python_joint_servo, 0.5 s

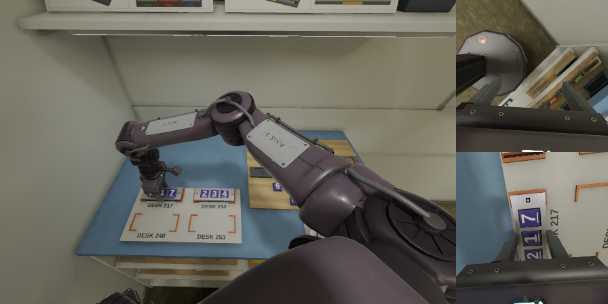R joints 88 7 -112 59 -70 9 90, 566 -51 35, 0 0 -100, -81 58 0, 51. L joints -33 9 -20 138 -39 -106 -26, 239 122 30, 7 9 -99, 99 7 7, 110. Torso joints 710. Base. Head -34 46. Camera 119 -45 642, 57 -39 -72, -57 -82 0
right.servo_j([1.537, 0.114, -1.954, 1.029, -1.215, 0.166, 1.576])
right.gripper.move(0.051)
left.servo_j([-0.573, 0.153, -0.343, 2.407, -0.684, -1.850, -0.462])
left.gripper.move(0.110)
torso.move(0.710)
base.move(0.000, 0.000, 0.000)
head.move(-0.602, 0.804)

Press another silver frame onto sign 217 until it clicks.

right.servo_j([1.510, 0.097, -1.968, 0.990, -1.195, 0.165, 1.561])
right.gripper.move(0.041)
left.servo_j([-0.566, 0.141, -0.338, 2.401, -0.680, -1.856, -0.477])
torso.move(0.709)
